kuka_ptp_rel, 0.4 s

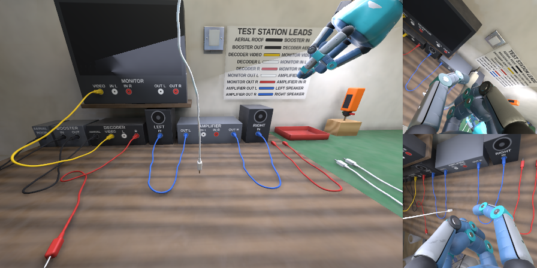R joints 90 84 -75 119 -83 48 14, 492 -228 1083, 48 45 -75, -55 -52 -66, 0, tips 0 17 96, 15 0 123, 0 -16 68, -15 0 123. L joints 136 34 -68 75 -99 100 71, 476 19 1396, 78 4 -62, 62 3 79, 0, tips 0 -18 96, 10 0 121, 0 16 68, -10 0 122. Torso joints 426. Base. Head 0 20. Camera 170 -1 1059, 94 0 -35, 0 -100 0

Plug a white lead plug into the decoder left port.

R: PTP_REL {A1 -0.08, A2 0.14, A3 0.01, A4 0.02, A5 0.10, A6 -0.08, A7 -0.16}
L: PTP_REL {A1 -8.00, A2 11.24, A3 0.26, A4 20.68, A5 0.65, A6 -1.35, A7 8.06}
